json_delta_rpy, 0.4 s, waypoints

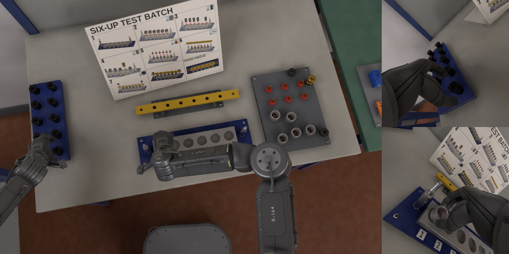R 499 57 46, 0 0 -100, 99 13 0, 27, tips 13 18 105, 20 58 106, 5 57 106, -8 36 47, -18 35 43. L 501 414 64, 0 0 -100, -97 -23 0, 51, tips 13 -7 104, 20 -71 105, 5 -72 105, -8 -33 56, -18 -33 50. Base. Camera 264 -34 1170, 25 -1 -97, -6 -100 0

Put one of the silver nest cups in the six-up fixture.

{"right": {"position": {"x": 0.0, "y": 0.4, "z": -12.0}, "rotation": {"roll": 0.1, "pitch": 0.5, "yaw": -0.1}, "grip": 0.15, "thumb": {"thumb_x": 0.7, "thumb_y": 12.1, "thumb_z": -2.8}, "index": {"index_x": -1.0, "index_y": -6.8, "index_z": -1.3}, "middle": {"middle_x": -0.4, "middle_y": -6.1, "middle_z": -2.6}, "ring": {"ring_x": -0.1, "ring_y": 0.1, "ring_z": -0.2}, "little": {"little_x": 0.3, "little_y": 0.0, "little_z": 0.0}}, "left": {"position": {"x": -0.1, "y": -0.7, "z": 0.4}, "thumb": {"thumb_x": 0.1, "thumb_y": 0.2, "thumb_z": 0.0}, "index": {"index_x": 0.0, "index_y": -0.6, "index_z": 0.0}, "middle": {"middle_x": 0.0, "middle_y": 0.5, "middle_z": 0.1}, "ring": {"ring_x": -0.1, "ring_y": -0.8, "ring_z": -0.7}, "little": {"little_x": 0.6, "little_y": 0.5, "little_z": -0.7}}, "base": {"forward": -0.4, "left": -0.2, "turn_left": 0.0}}
